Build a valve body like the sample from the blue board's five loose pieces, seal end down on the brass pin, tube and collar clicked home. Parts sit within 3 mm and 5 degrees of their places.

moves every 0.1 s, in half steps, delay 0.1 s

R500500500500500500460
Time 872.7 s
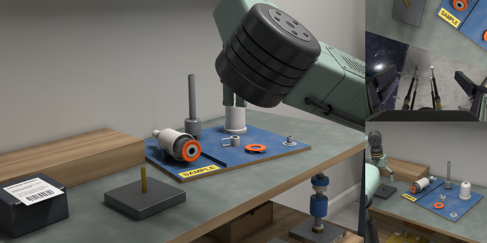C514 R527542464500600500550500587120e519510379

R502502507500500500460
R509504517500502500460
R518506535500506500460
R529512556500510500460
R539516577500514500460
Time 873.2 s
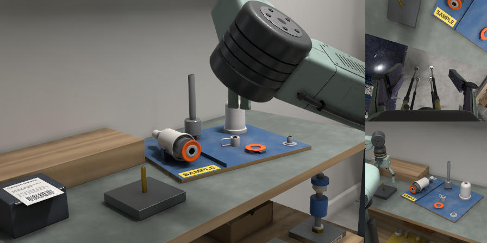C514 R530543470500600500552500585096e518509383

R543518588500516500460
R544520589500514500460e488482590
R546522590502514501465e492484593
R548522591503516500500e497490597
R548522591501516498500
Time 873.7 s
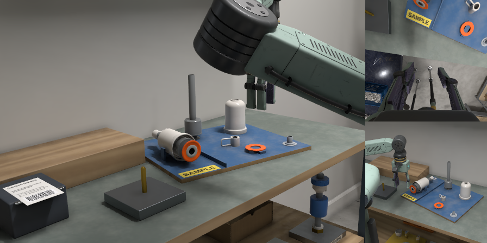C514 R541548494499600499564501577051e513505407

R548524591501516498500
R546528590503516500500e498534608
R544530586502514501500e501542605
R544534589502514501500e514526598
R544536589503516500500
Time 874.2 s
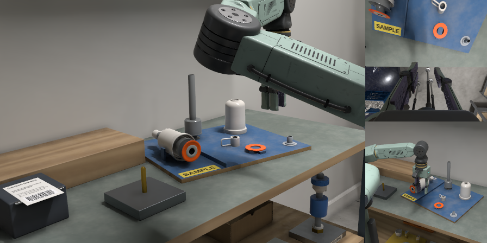C514 R554556518500600499574501567038e514509437

R546536587503516500500
R544538589503516500500
R543536588503516500500
R543538585503514500500
R542544582502514501500
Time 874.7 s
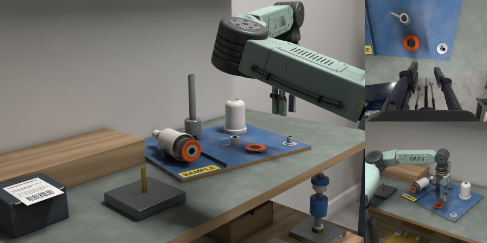C514 R566566543500600499583500555038e522515462

R537552570502512501500
R526558551503508500500
R514552531
R504538514
R502524504
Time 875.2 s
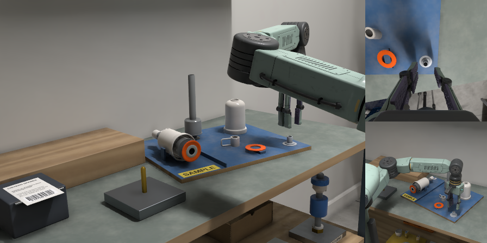C514 R573579557500600500587500549038e531523477

R500512500500500500500
hold
hold
R499502502
R497510500
R498520499
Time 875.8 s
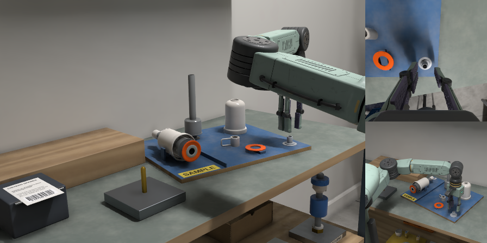C514 R573582558500600500587500549038e531525478

R497532498
R497538500
R497534500
R500524500
R500512500
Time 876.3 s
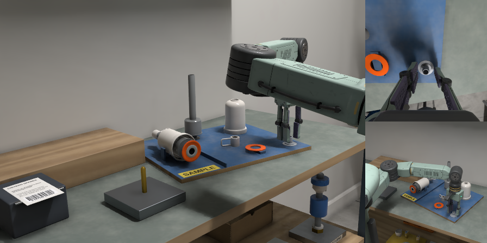C514 R572590557500600500587500548038e530528478

hold
hold
R500500500500500500462
hold
hold
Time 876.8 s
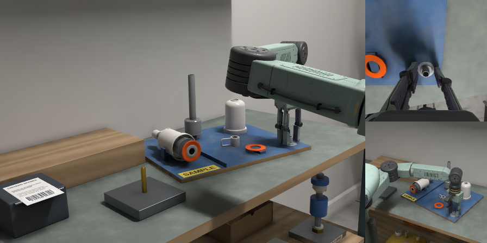C514 R572591557500600500587500549036e530529478

hold
hold
hold
hold
hold
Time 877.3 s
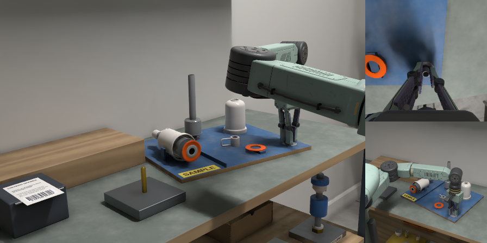C514 R572591557500600500587500549015e530529478

R500498500
R500490500
R500478500
R500464500
R500454500
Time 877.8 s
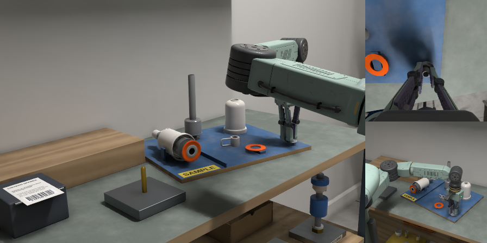C514 R572587557500600500587500549015e530527477

R500460500
R500474500
R500488500
R500494500
hold
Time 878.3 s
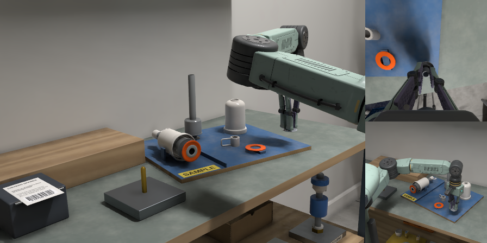C514 R572580557500600500587500549015e531524477

hold
hold
R497490498
R489478491500496500500
R470468476500492500500
R448466459500488500500
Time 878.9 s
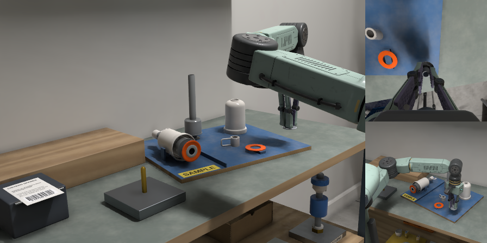C514 R571578557500600500587500550015e530523476

R431468448500486500500
R422474441498484499500
R419480438498484499500
R419486435500484500500
R419488435499484502500
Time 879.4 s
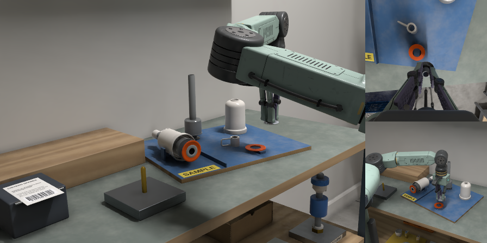C514 R553570542500600501580500561015e519518459

R417488437497484500500
R419490438498484499500
R417490437500482500500
R419488435499484502500
R419488435497484500500e489490427
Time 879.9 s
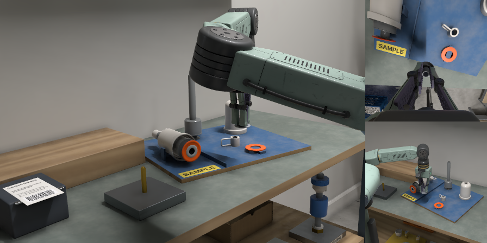C514 R531567524500600501569499573015e511518436

R419490438498484499500
R419490438500484500500
R416488436499484502500
R417488437499484502500
R419490438499482502500
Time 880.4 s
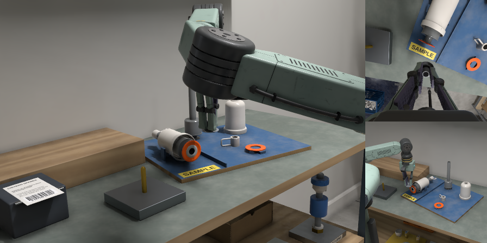C514 R508564506500600500557500582015e508517417

R419490435499482502500
R417490434500484500500
R416492436500484500500
R417498437499484502500
R419504438499484502500
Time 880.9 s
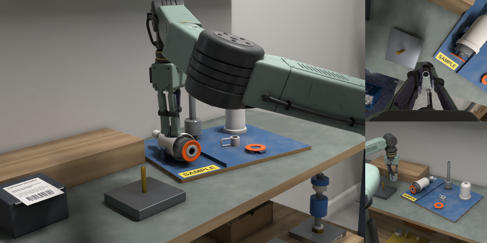C514 R486561489500600500543500590015e509517403

R428516443499488502500
R445524457499492502500
R469526475
R484524488
R495518496
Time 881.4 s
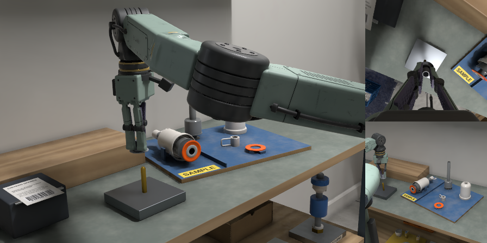C514 R469565475500600500534500594015e510521396

hold
R502502501
hold
hold
hold
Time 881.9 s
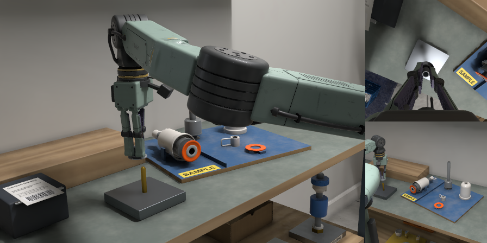C514 R469568475499600499534501594015e509522396

R507510498
R514520496
R514528496
R507532498
R504538498501500498500
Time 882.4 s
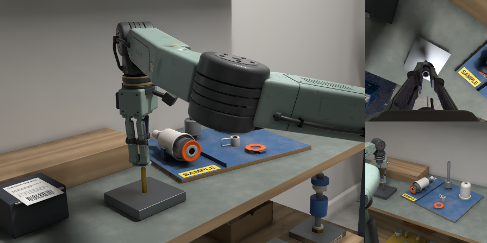C514 R471573474499600499534501594015e510523393

R501542498
R500552500
R500552500
R500542500
R500528500
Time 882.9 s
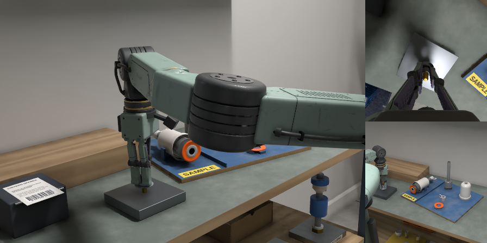C514 R471585474500600500534500594015e509530392

R500516500
R500508500
hold
hold
R500502500500500500519
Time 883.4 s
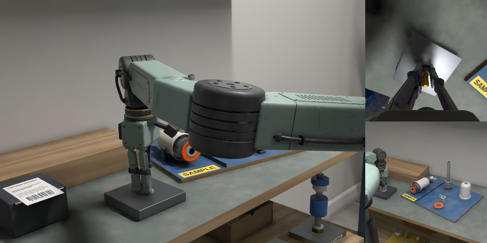C514 R471588474500600500534500594015e508532391

hold
R500500500
hold
hold
hold
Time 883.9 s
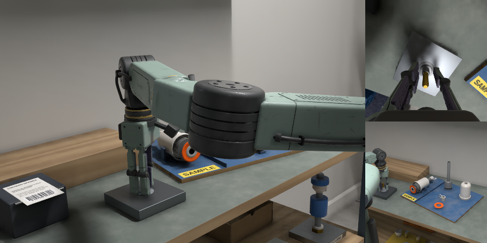C514 R471589474500600500534500594034e508532391

R500492500
R500480500
R500458500
R500432500
R514422514500502500540
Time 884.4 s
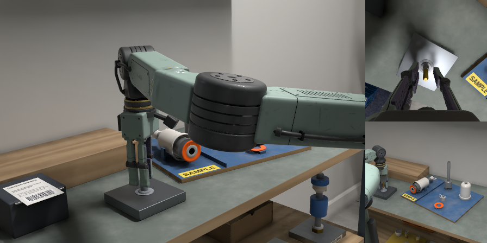C514 R471579474499600500534500594034e509527392

R539432538500506500540
R559454557500514500540
R573476568500520500540
R578494572498522499500
R580502576498522499500
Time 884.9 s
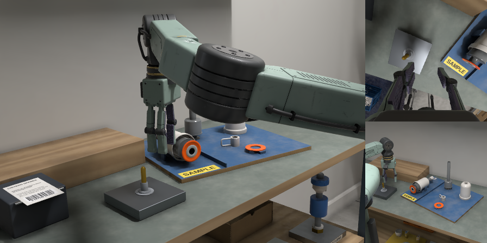C514 R485568487499600500545500589059e509521399

R580506576500522500500
R580506576501524498500
R578506575501522498500
R580506573500522500500
R581506575500524500500
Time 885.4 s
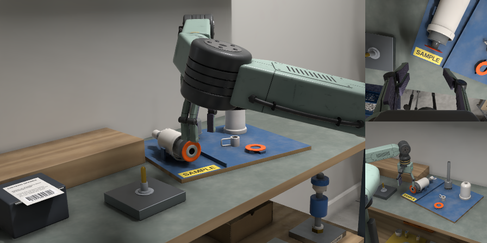C514 R507570508499600500563500578078e507521417

R578506575501524498500
R577506574501522498500
R578506575501522498500
R580508576501522498500
R580514576502522501500
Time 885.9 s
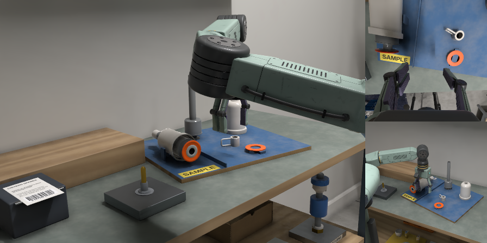C514 R528571529500600500579500562078e510521439

R573524568502520501500
R564534558500516500500
R543538539501510498500
R521536519
R505524507
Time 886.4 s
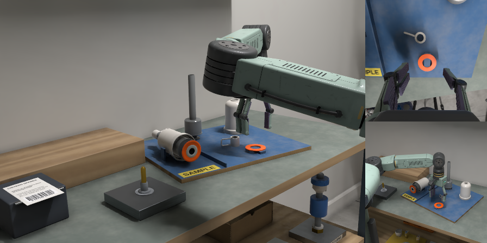C514 R545580545500600499587500550078e517525459

R502514501
R500508500
hold
hold
hold
R500508500
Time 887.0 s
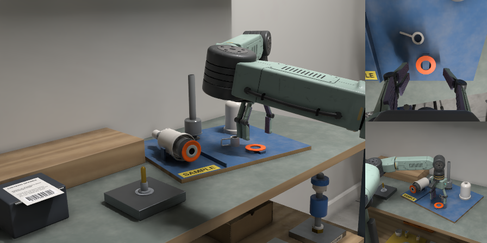C514 R545583545500600500587500550078e517527459

R500518500
R500532500
R500538500
R500534500
R500524500
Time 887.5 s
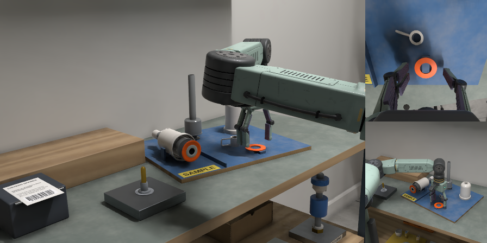C514 R545589545500600500587500550078e516530459

R500512500
hold
hold
R500500500500500500468
hold
hold
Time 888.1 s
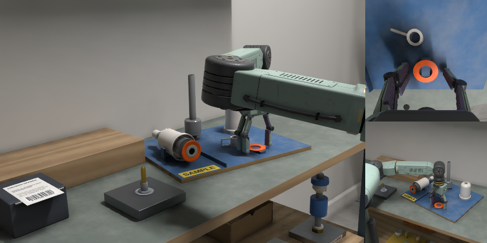C514 R545592545500600500587500550078e516531459

hold
hold
hold
hold
hold
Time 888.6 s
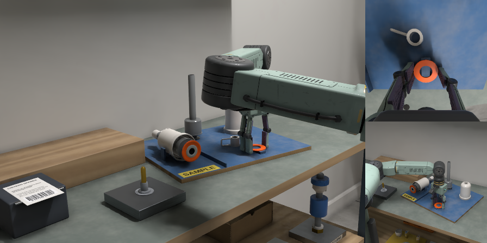C514 R545592545500600500587500550054e516531459

R500500500
hold
R500494500
R500486500500500500497
R500472500500500500497
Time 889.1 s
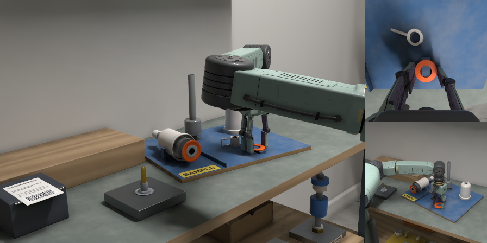C514 R545591545500600500587500550049e516531459

R500456500
R500456500
R500468500
R500482500
R500490500
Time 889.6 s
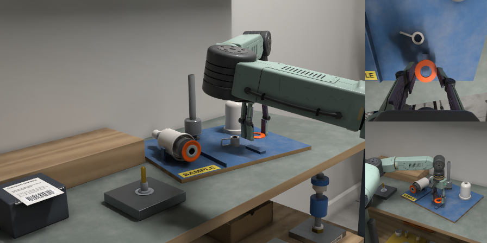C514 R545582545500600500587500550049e517527459

hold
hold
hold
R497488498500498500500
R489476491500494500500
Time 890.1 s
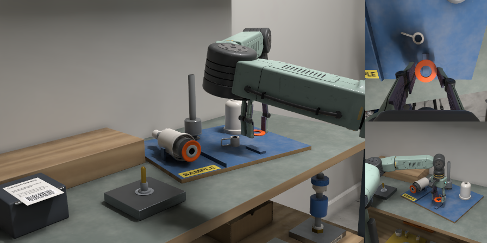C514 R545580545500600500586500550049e517525459

R470466471500488500500
R449464452500484500500
R436472439500482500500
R427480432500480500500
R422484428500480500500
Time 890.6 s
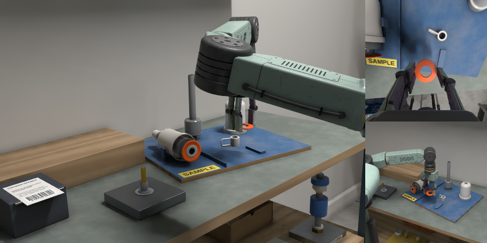C514 R533572533500600501579500561049e513522448

R422490425499480502500
R422492425499478502500
R423492426500478500500
R422490425500478500500
R422492428500480500500e499492428
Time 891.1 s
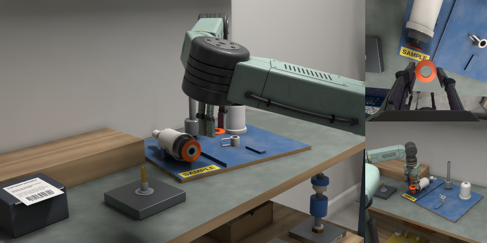C514 R511569512499600501565499576049e508521424

R420492427499480502500
R422492425499478502500
R422490425500478500500
R422492428500480500500
R422498428499478502500
